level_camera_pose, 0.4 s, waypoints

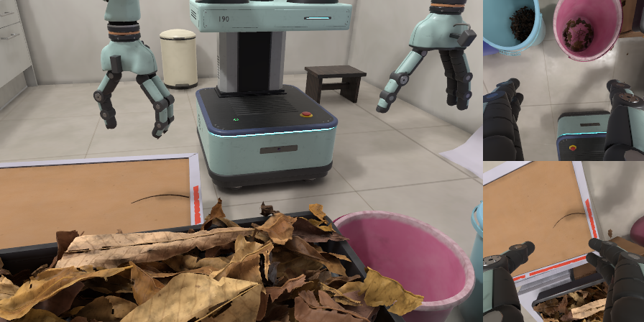R -226 287 720, 0 100 1, 96 0 -27, 98, tips 0 -65 177, 15 55 178, -15 55 178. L 393 232 731, 0 100 0, -98 0 -22, 152, tips 0 92 177, 15 -91 178, -15 -91 178. Camera 716, 1 46 89, 100 -1 0
R444572430500600501596500473098t500500500i500500500m500500500 L598558433500600500402500478152t500500500i500500500m500500500

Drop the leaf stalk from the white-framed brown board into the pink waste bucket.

R440586433500600500589500455067t500514500i500481486m500481486 L605558437500600500402500478152
